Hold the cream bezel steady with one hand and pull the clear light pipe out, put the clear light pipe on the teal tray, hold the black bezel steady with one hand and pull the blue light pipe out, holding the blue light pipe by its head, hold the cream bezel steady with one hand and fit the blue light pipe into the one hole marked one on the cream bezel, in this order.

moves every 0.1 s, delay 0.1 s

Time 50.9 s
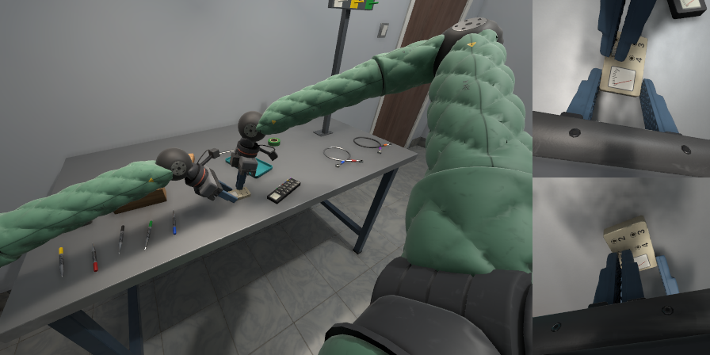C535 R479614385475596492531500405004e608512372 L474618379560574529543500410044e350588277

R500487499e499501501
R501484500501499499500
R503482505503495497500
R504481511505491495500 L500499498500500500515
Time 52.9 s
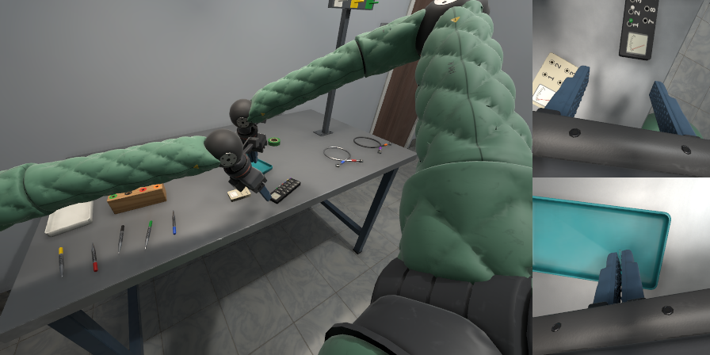C535 R491609421511594532593502464004e595501373 L499608370534588533571499430069e367564297

R500499502
L501499498500499501500
R500498499
L500498499500500500500
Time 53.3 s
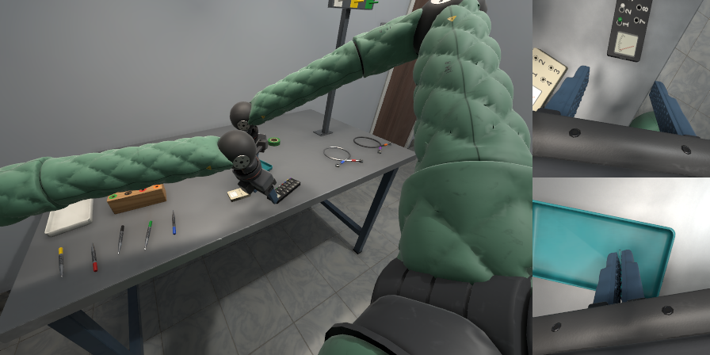C535 R491610423512593535595500468004e594500373 L502609368529590533575500434069e371562300

R501499499 L500498499
R500502498500499500500
R500506498
R500509499
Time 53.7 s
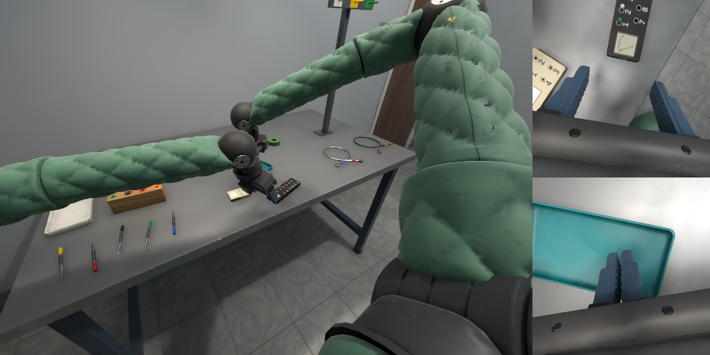C535 R492610423511593535595500469004e594501373 L502608368529590533575500434069e371562300

R500510499
R500508499
R500504498500500500514
R500501498
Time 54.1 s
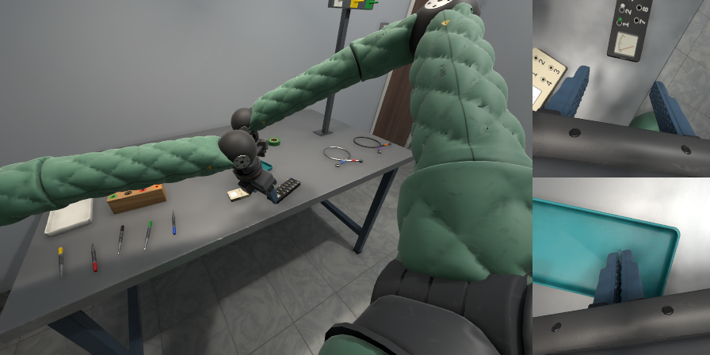C535 R492615423511593535595500469004e592502374 L502608368529590533575500434069e371562300

hold
hold
hold
hold
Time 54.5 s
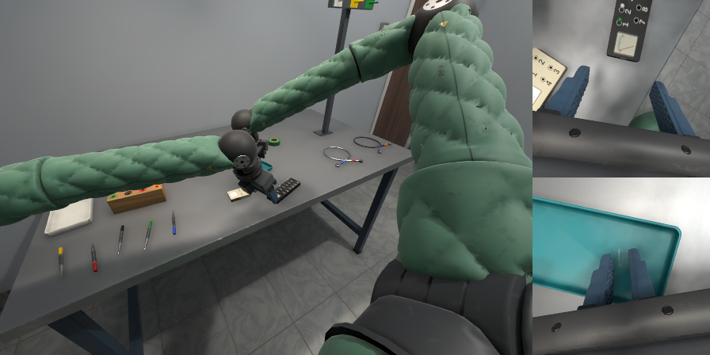C535 R492616423511593535595500469018e592502374 L502608368529590533575500434069e371562300

R500490499 L504496503
R501482498500501501500 L508495507
R508479492497504503500 L513499512
R516481485492507505500 L514504514500500500500
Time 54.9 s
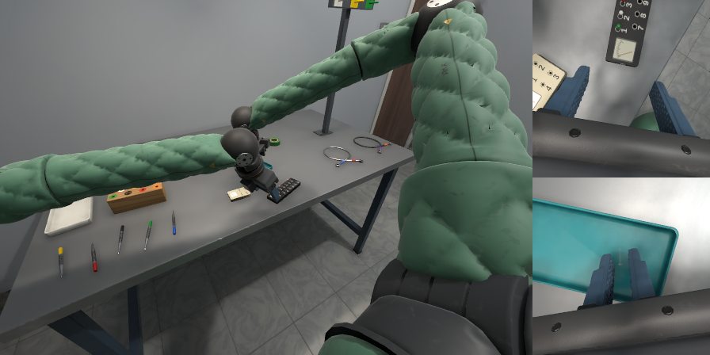C535 R492612423511593535595501468018e594501373 L504608370529590533575500434069e373561301

R521484480489510507500 L512507513
R523488478488512508500e537521492 L508507508
R524492476488512508500e537527492 L503504503
R524494476487512508503
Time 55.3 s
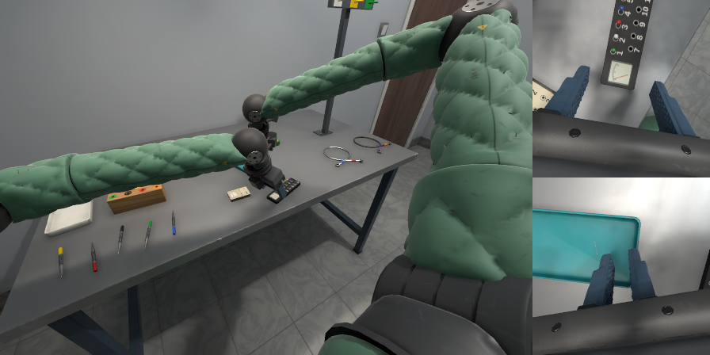C535 R500606416505598521589504455018e609506368 L508611375529590533575500434069e378563305

R523496477487512507500
R524498477487512507500
R524500477488511508500
R523502477488511508500
